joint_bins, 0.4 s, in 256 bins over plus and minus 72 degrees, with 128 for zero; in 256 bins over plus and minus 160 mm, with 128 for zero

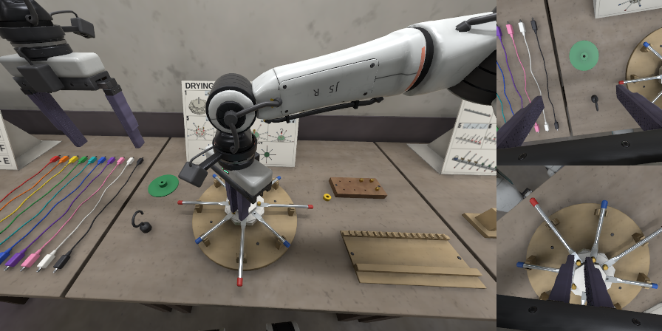R joints 114 13 -104 105 -69 77 137, 368 -2 877, 0 0 -100, 77 64 1, 18. L joints 123 45 -104 83 -69 102 -150, 492 289 1008, 0 0 -100, -11 -99 0, 128. Torso joints 251. Base. Camera 153 -6 1226, 73 -6 -68, -8 -100 0

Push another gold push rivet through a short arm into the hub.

129 148 127 144 125 130 113 37 128 128 128 128 128 128 128 255 128 128 128 128
